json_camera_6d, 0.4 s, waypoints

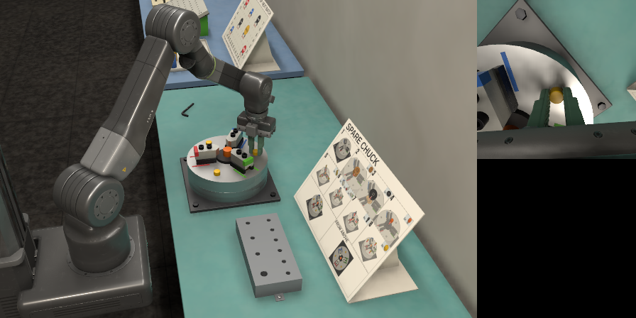R 55 -28 1655, 0 81 58, 91 24 -35, 17. Base. Camera 1051, 0 -81 -59
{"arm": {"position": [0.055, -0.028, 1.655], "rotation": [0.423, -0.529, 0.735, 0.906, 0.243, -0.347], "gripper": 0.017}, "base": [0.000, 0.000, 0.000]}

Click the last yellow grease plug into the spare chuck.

{"arm": {"position": [0.055, -0.029, 1.654], "rotation": [0.423, -0.528, 0.736, 0.906, 0.244, -0.346], "gripper": 0.032}, "base": [0.000, 0.000, 0.000]}
